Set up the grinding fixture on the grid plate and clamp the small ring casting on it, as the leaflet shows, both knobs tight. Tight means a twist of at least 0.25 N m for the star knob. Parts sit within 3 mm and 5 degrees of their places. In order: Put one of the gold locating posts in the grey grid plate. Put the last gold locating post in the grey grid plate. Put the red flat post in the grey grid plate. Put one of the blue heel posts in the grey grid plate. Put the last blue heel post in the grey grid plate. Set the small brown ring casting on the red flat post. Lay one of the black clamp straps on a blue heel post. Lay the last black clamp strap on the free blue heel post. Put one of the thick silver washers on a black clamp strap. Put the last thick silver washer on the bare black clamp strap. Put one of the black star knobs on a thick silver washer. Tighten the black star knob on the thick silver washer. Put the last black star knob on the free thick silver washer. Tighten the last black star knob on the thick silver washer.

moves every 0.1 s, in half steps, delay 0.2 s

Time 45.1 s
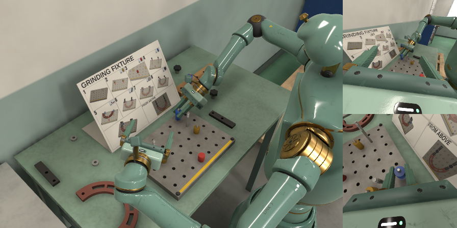C544 R511725482434564460448500585025e594658549 L490671412520507598597516479110e542684326

R502506500
hold
hold
hold
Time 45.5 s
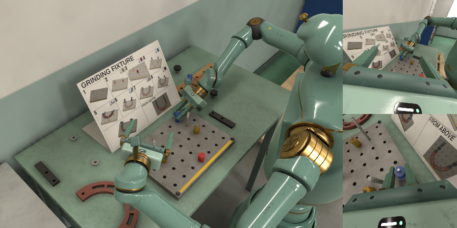C544 R511727482434563459448500585025e594660549 L490671412520507598597516479110e542684326

R502504498500500500514
R502504498500500500512
hold
hold
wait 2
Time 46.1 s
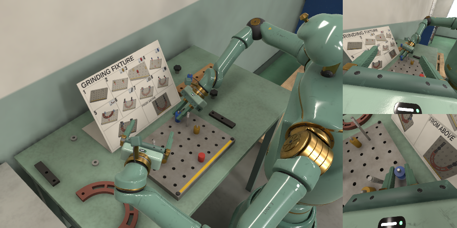C544 R511727482434563460448500585025e594660549 L490671412520507598597516479110e542684326

hold
hold
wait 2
R500456502
R501418504500502500500
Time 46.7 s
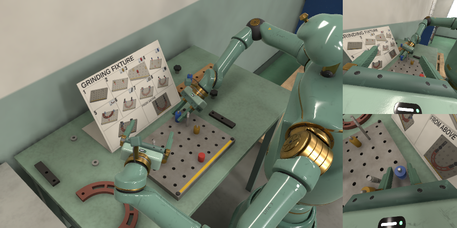C544 R512728482434563459448500585037e594661549 L490671412520507598597516479110e542684326

R503432516500508500500
R507470533500518500500
R509484553498528502500
R512482567498534502506
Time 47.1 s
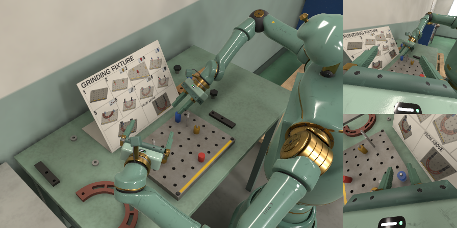C544 R512716484432563462452500588037e597651551 L490671412520507598597516479110e542684326

R514482571500536502500
R514484571500538502500
R515488573500538502500
R515492574500538502500
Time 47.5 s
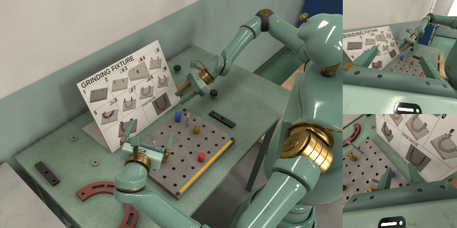C544 R514713498424562480475500597043e605654557 L490671412520507598597516479110e542684326

R515494574500538502500
R515498574500538502500
R515500574500538502500
R517500574500538502500
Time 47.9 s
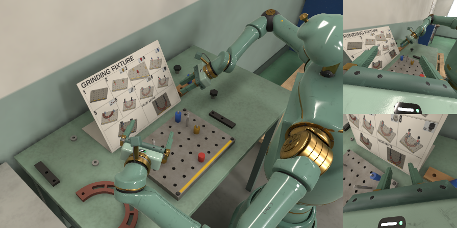C544 R517711515421561502503500600043e612656561 L490671412520507598597516479110e542684326

R519502576500538502500
R519506574500538500500
R519510572500538500500
R519514572500538502500
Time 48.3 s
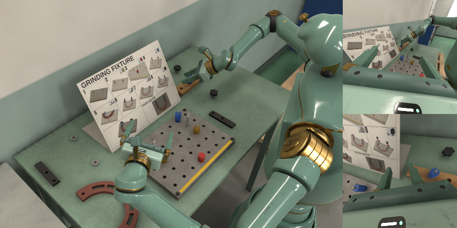C544 R521712531424561524530501595043e616658562 L490671412520507598597516479110e542684326

R519516572500538502500
R520516569500538502500
R515510552502528502500
R511508533502518500500
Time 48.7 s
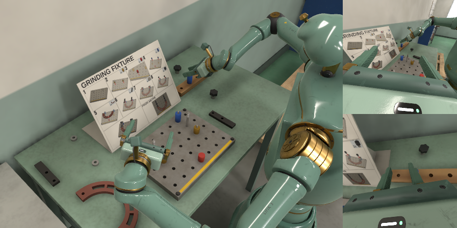C544 R525715546433560544556502583043e617661563 L490671412520507598597516479110e542684326

hold
R503500504
hold
hold
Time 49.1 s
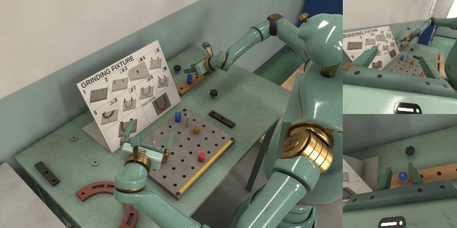C544 R527717553439560551565501576043e617662563 L490671412520507598597516479110e542684326

R500524500
R500548500500502502500e489520494
R500552502
R500540500500500500500
R504526499
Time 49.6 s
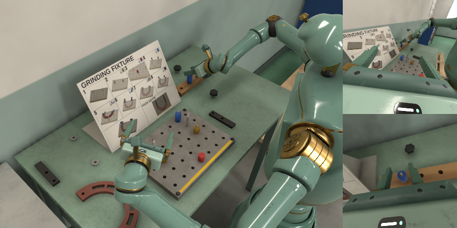C544 R526723553439560552566501576043e615665562 L490671412520507598597516479110e542684326

R502512498
R502506500
R500502500
hold
